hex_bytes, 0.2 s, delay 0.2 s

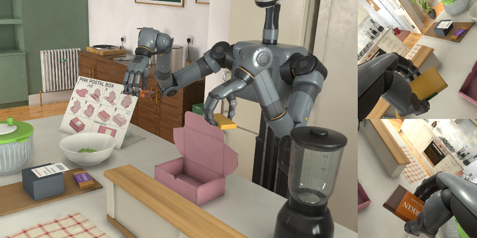R -138 384 1525, 0 100 -1, -39 -1 -92, 50, tips 16 10 124, 26 77 124, 6 77 125, -15 77 121. L 142 385 1215, 0 100 0, 96 0 30, 49, tips 17 -14 123, 27 -79 125, 6 -79 124, -15 -78 121. Base. Camera 1644, 1 31 95, 100 -4 0

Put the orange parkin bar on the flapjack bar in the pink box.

800800800800800800A2580080080080080080080080080080080080080D7FF8337FF802873A5F8008008008007FF7F48008008008008008007FE8007FD
